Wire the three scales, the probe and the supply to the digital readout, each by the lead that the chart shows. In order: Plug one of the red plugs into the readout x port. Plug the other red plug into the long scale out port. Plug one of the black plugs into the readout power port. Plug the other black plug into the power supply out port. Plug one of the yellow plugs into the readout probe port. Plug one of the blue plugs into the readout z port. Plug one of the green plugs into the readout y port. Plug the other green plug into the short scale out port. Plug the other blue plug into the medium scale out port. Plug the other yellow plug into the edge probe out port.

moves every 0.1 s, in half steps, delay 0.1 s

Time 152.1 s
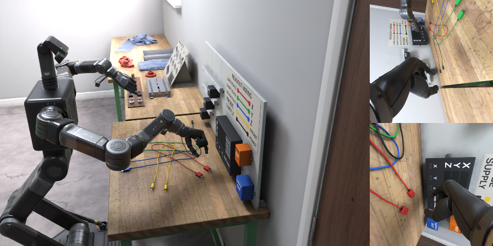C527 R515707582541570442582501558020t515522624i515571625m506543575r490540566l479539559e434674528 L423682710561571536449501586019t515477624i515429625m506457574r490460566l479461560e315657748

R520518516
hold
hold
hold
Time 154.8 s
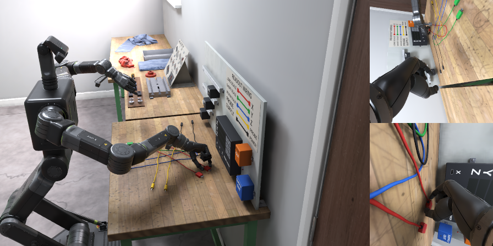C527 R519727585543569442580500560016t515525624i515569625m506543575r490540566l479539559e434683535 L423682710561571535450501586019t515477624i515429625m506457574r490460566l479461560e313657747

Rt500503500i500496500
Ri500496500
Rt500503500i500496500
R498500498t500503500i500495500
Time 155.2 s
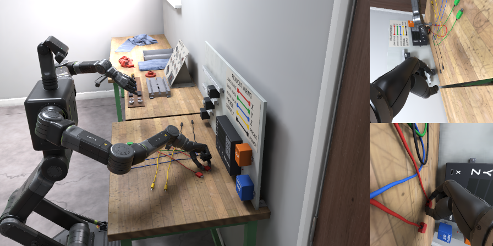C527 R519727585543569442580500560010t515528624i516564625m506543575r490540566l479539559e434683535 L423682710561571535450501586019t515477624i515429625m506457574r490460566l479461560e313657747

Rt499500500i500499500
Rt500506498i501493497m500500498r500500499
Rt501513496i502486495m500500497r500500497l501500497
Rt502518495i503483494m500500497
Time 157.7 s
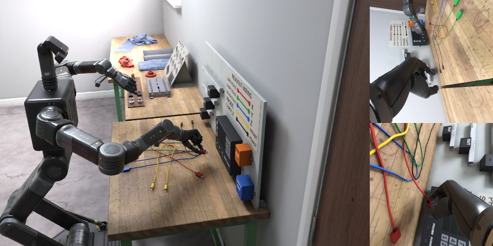C527 R513711595570569479529500596008t515530624i515561625m507545563r490543556l478542551e429673519 L423682710561571535450501586019t515477624i515429625m506457574r490460566l479461560e314657747

R495500515500460502500
R495498519500460500500
R498498522500462500500
R510498526500466500500
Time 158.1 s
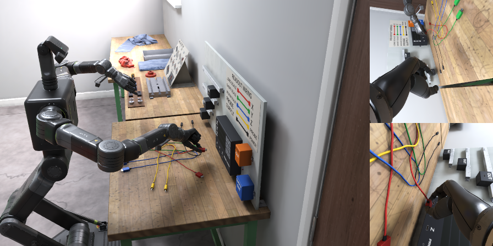C527 R512712600572569498502501600008t515530624i516561625m507545563r490543556l478542551e429669518 L423682710561571535450501586019t515477624i515429625m506457574r490460566l479461560e313657747

R526498527502474500500
R537504523502484500500e519514542
R542506515
R537504508
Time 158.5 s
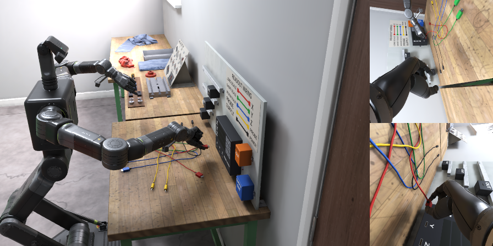C527 R517712606571569512484500599008t515530624i516561625m507545563r490543556l478542551e433670524 L423682710561571535450501586019t515477624i515429625m506457574r490460566l479461560e313657747

R526504504500498500500
hold
R502498498
hold
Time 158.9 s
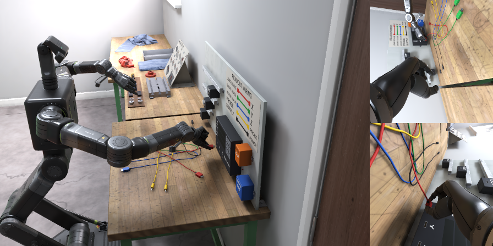C527 R522713607571569513482500598008t515530624i516561625m507545563r490543556l478542551e435672530 L423682710561571535450501586019t515477624i515429625m506457574r490460566l479461560e313657747

hold
R507500497500500502500
R511500498499498504500
R512500500499498504500
R510498502
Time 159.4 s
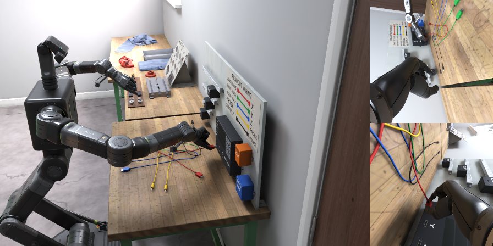C527 R523713607571570513482500598008t515530624i516561625m507545563r490543556l478542551e435672531 L423682710561571535450501586019t515477624i515429625m506457574r490460566l479461560e313657747

R508498499
R506496499
hold
R502498498
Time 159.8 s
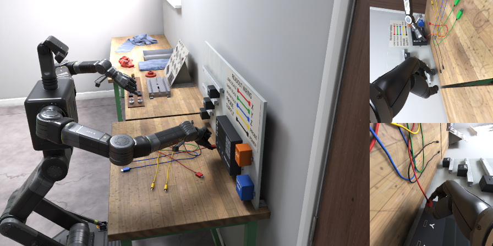C527 R525713608569571513481500598008t516530624i516561625m507545563r490543556l478542551e436672534 L423682710561571535450501586019t515477624i515429625m506457574r490460566l479461560e313657747

hold
hold
hold
R505498497498498500500
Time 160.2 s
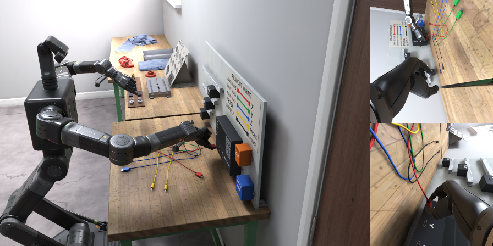C527 R525713608569571513481500598008t516530624i516561625m507545563r490543556l478542551e436672534 L422682710561571535450501586019t515477624i515429625m506457574r490460566l479461560e313657747

R507498497496496499500
R511498498496492499500
R513500496494492499500
R511500496496494499500
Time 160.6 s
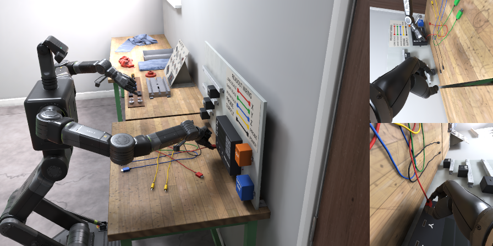C527 R526713608569571514478502598007t516531624i516561625m507545563r490543556l478542551e437672535 L422682710561571535450501586019t515477624i515429625m506457574r490460566l479461560e313657747

hold
hold
hold
hold
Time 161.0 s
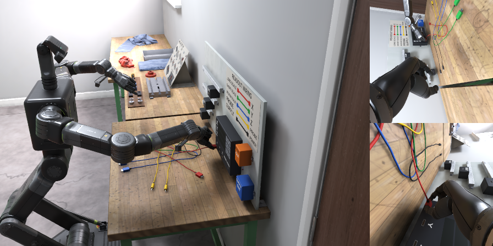C527 R527713608569571515475504597007t517531624i516561625m507545563r490543556l478542551e437672537 L422682710561571535450501586019t515477624i515429625m506457574r490460566l479461560e313657747

hold
R505500497500502498500t500523491
R505500497502504498500t499520493i503480493
R503502496504506490500t499518494i503482494
R501502496505506483500t499516495i502483494
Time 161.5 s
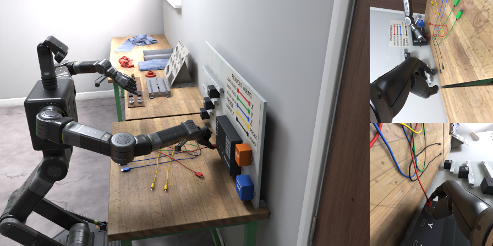C527 R527713608569570514477503597007t516531624i516562625m507545563r490543556l478542551e437672537 L422682710561571535450501586019t515477624i515429625m506457574r490460566l479461560e313657747

R501504494506504477500t500515495i502484494 L501498496
R499502494506502475500i502484495
R501502496504502474500t500514496e488514476
R501500496504500476500i503485495
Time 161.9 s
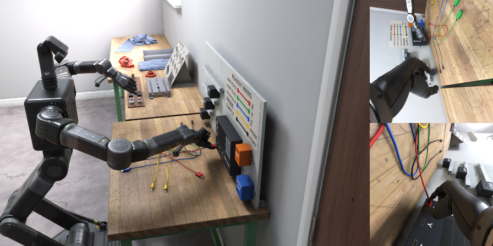C527 R526713608580558515479503598008t515531624i515562625m507545563r490543556l478542551e434676531 L422682710561571535450501586019t515477624i515429625m506457574r490460566l479461560e313657747

R501500496504500476500t500513496
R501500494504500474500
R501502496504502474500
R501500494504502476500
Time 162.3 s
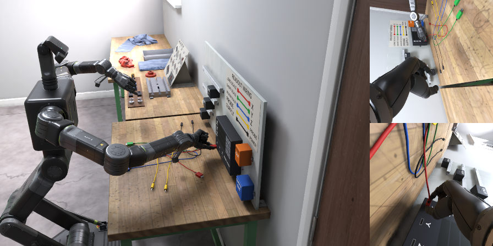C527 R526714608588544517480504598008t515530624i517562625m507545563r490543556l478542551e432679527 L422682710561571535450501586019t515477624i515429625m506457574r490460566l479461560e314657747

R501498494503500484500i501486496
R503498494501500492500
hold
R503496496t501513496
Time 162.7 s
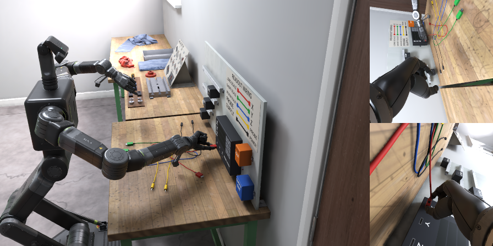C527 R526714608592536517480504598008t515531624i516562626m507545563r490543556l478542551e430683526 L422682710561571535450501586019t515477624i515429625m506457574r490460566l479461560e314657747

hold
Ri502486495
R505496497504500501500t502522492i504477490m500500501r500500501
R507498497508500501500t504533485i507466483
R509500495510500500500t504535484i507466483
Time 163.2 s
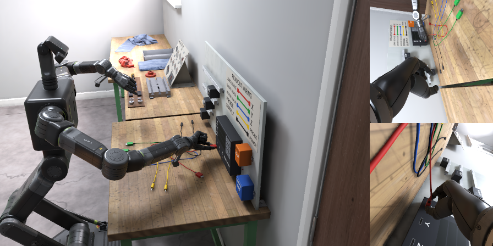C527 R526714608591536518480502598007t515531624i516561625m507545563r490542556l478542551e430684526 L422682710561571535450501586019t515477624i515429625m506457574r490460566l479461560e314657747

R511500496i507466482r500501499
R513498496500500498500m500500499
R515498496498498500500
hold
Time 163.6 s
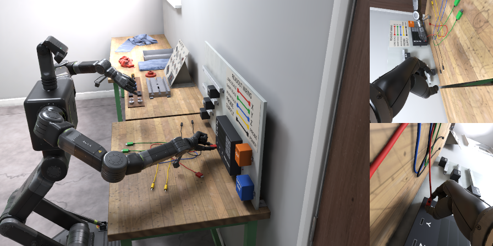C527 R527714608591535520479500598007t516531624i515562625m507545563r490543556l478542551e429687527 L422682710561571535450501586019t515477624i515429625m506457574r490460566l479461560e314657747

R513500498
hold
hold
R515498494500496498500
R517498493500490498500
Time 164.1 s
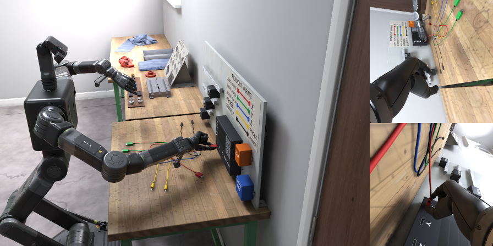C527 R527714608591536521478500598006t516532624i515562625m507545563r490543556l478542551e429688528 L422681710561571535450501586019t515477624i515429625m506457574r490460566l479461560e314657747

R519500493500488498500
R521500497500494500500
R518500501500510500500
R518500503500522500500e512466492
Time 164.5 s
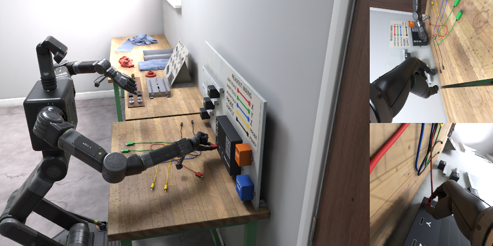C527 R528714607590536527471500596006t516533623i515562625m507545563r490543556l478542551e429691530 L422681710561571535450501586019t515477624i515429625m506457574r490460566l479461560e314657747

R518502501500514498500e509476497
R519500497500500498500e503502509
hold
hold
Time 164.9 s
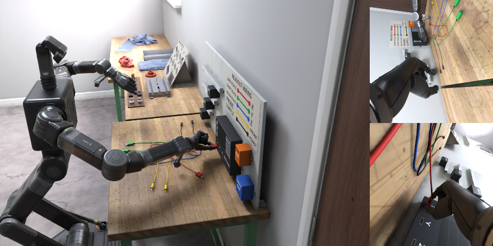C527 R528714608591536520478500598006t516532623i515562625m507545563r490543556l478542551e430687529 L422681710561571535450501586019t515477624i515429625m506457574r490460566l479461560e314657747

hold
hold
R511500498500504498500t503531487i507468485
R505500497500506500500t502528488i506470486
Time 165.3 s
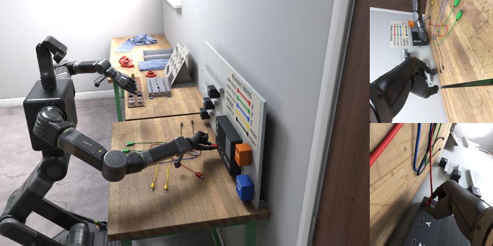C527 R528714608591536521477500597006t516532623i515562625m507545563r490543556l478542551e430688529 L422681710561571535450501586019t515477624i515429625m506457574r490460566l479461560e314657747

R500498498500506500500t502527489i505471487
R494498497t502526490i505472488
R494498497500504500500t502525490i505473488
R494498497i503474489
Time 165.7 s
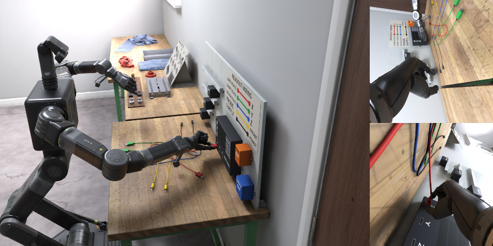C527 R527714608592536518480500598007t516531624i517562625m507545563r490543556l478542551e430685526 L423682710561571535449501586019t515477624i515429625m506457574r490460566l479461560e314657747

hold
Rt503524491
hold
hold
R498498498
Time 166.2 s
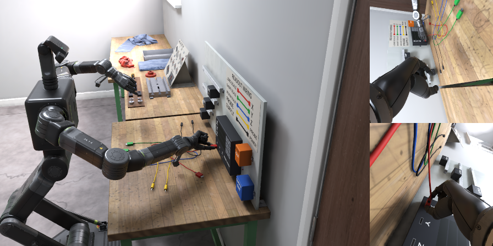C527 R527713608592536517482500598007t516531624i518562625m507545563r490543556l478542551e430683526 L423682710561571535450501586019t515477624i515429625m506457574r490460566l479461560e314657747

hold
Rt503524491i501475490
R497498495
Rt501515495i498483493
